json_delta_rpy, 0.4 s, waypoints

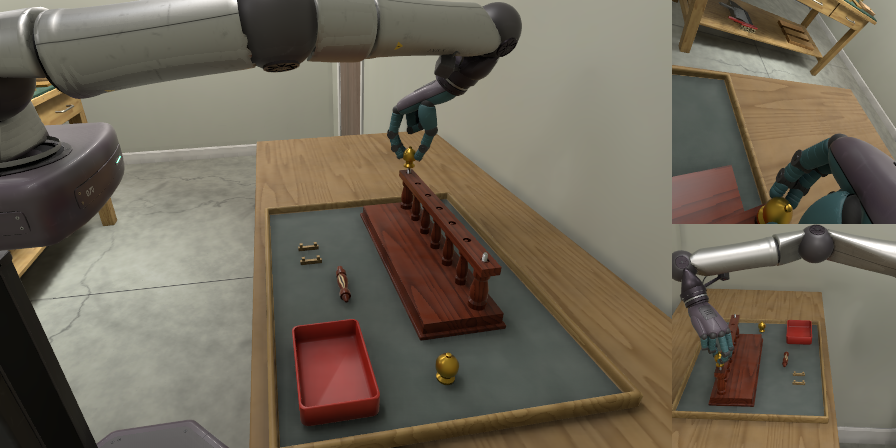R 643 149 1003, 0 0 -100, -69 72 0, 18, tips 16 33 123, 23 66 125, 6 66 124, -10 43 56, -22 42 51. Base. Camera 393 -567 1265, 13 87 -48, 99 -16 -2

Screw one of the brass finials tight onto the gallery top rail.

{"arm": {"position": {"x": 1.3, "y": -1.0, "z": -5.7}, "rotation": {"roll": 0.0, "pitch": -0.2, "yaw": 0.0}, "grip": 0.04, "thumb": {"thumb_x": 2.0, "thumb_y": 19.6, "thumb_z": -7.9}, "index": {"index_x": -1.6, "index_y": -10.7, "index_z": -3.1}, "middle": {"middle_x": -0.3, "middle_y": -10.5, "middle_z": -4.0}, "ring": {"ring_x": -0.1, "ring_y": 0.2, "ring_z": -0.1}, "little": {"little_x": 0.5, "little_y": -0.4, "little_z": 0.3}}, "base": {"forward": -0.6, "left": -0.3, "turn_left": 0.0}}
